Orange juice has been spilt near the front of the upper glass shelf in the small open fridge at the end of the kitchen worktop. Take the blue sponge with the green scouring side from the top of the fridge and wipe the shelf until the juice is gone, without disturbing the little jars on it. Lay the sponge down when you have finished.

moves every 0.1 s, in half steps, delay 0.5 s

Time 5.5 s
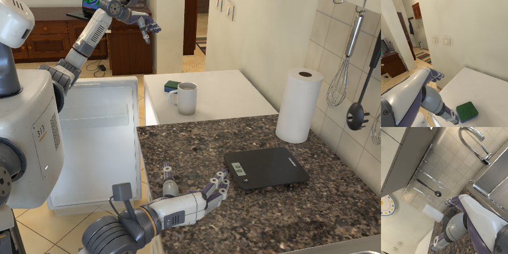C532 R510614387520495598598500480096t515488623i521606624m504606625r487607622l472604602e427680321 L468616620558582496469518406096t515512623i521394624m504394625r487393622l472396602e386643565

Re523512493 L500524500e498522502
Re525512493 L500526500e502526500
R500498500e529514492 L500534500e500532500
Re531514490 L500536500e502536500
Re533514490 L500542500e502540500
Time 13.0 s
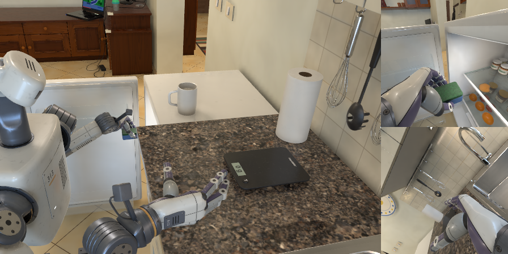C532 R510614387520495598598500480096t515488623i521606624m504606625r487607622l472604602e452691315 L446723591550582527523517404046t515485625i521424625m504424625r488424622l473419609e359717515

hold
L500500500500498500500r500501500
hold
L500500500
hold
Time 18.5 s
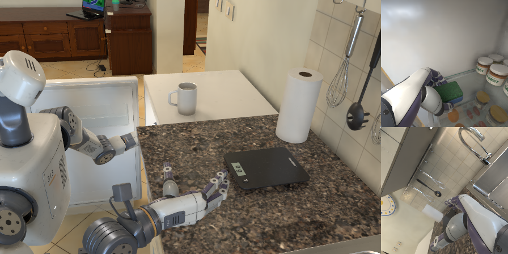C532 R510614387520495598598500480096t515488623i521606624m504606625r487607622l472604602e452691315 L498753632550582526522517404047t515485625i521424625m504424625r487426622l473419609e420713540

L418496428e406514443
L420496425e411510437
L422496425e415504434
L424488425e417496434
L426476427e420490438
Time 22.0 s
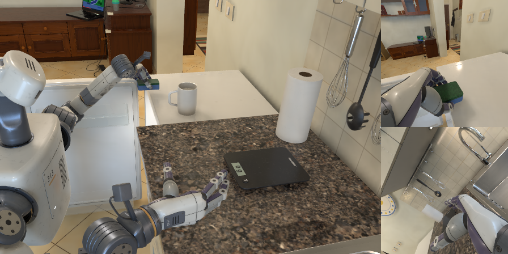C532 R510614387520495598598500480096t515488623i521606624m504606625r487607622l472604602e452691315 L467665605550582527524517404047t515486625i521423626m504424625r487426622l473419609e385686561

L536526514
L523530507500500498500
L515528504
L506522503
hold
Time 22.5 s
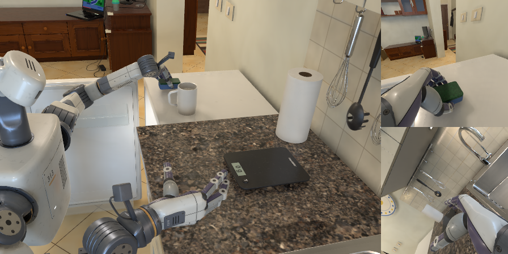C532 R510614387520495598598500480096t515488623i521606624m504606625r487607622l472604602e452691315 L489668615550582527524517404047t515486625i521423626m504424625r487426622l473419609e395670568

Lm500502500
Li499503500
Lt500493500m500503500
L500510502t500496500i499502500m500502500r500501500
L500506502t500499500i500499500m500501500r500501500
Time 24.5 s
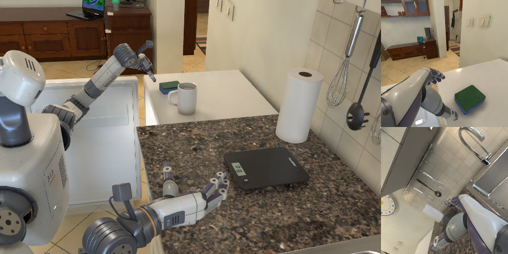C532 R510614387520495598598500480096t515488623i521606624m504606625r487607622l472604602e452691315 L465655609551581527524517404090t515505625i521401625m504400625r487400621l473400605e390681564

hold
hold
hold
hold
hold
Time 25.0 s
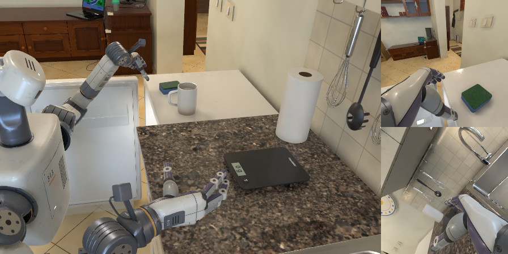C532 R510614387520495598598500480096t515488623i521606624m504606625r487607622l472604602e452691315 L459654608551582527524517404090t515506625i521401625m504400625r487400621l473400605e388683563

hold
hold
hold
hold
hold
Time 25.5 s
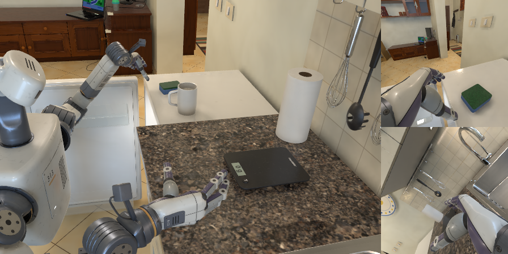C532 R510614387520495598598500480096t515488623i521606624m504606625r487607622l472604602e452691315 L459654608551582527524517404090t515506625i521401625m504400625r487400621l473400605e388683563

hold
hold
hold
hold
hold
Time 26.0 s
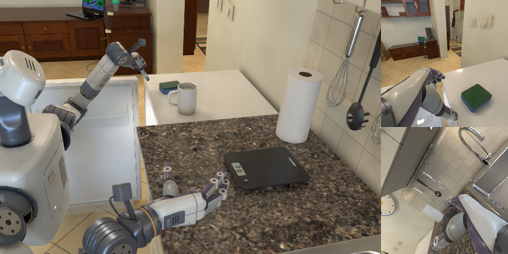C532 R510614387520495598598500480096t515488623i521606624m504606625r487607622l472604602e452691315 L460654608551582527524517404090t515506625i521401625m504400625r487400621l473400605e388683563

hold
hold
hold
hold
hold
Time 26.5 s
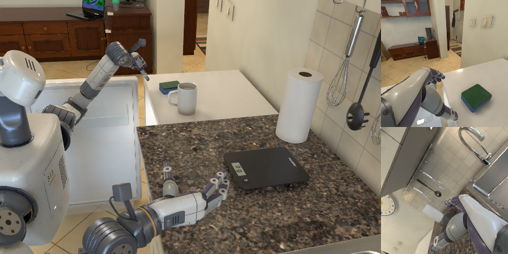C532 R510614387520495598598500480096t515488623i521606624m504606625r487607622l472604602e452691315 L460654608551582527524517404090t515506625i521401625m504400625r487400621l473400605e388683563

done
